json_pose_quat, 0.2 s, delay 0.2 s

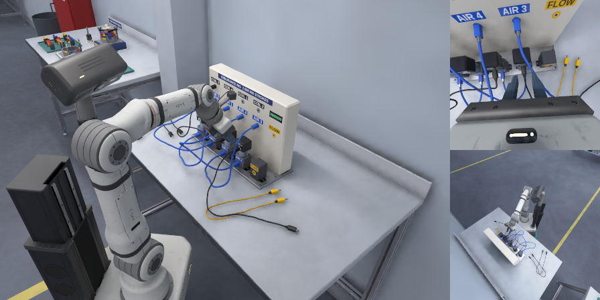R 278 388 165, 38 33 -87, 67 -74 1, 29. Base. Camera 375 -575 811, -9 81 -58, 99 12 0
{"arm": {"position": [0.278, 0.388, 0.165], "rotation": [0.090, -0.902, -0.347, -0.243], "gripper": 0.029}, "base": [0.000, 0.000, 0.000]}

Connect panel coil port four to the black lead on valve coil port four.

{"arm": {"position": [0.314, 0.330, 0.189], "rotation": [0.057, -0.940, -0.222, -0.252]}}
